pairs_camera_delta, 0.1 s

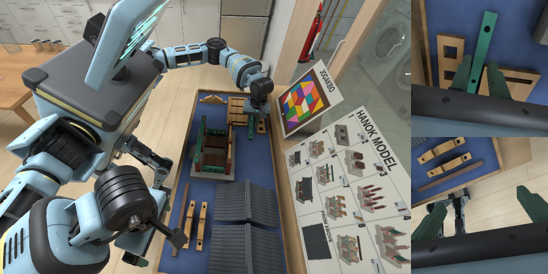R -117 223 437, 1 64 77, -28 74 -62, 110. L 227 -63 907, 1 65 76, -98 -13 12, 26. Base. Camera 1506, -1 -65 -76

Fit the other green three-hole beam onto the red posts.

R: position x=+0 y=+0 z=+0 | L: position x=+0 y=+0 z=+0 rotation rx=+0.1 ry=+0.2 rz=+0.4 grip=-1 | base forward=+0 left=+0 turn_left=+0.0
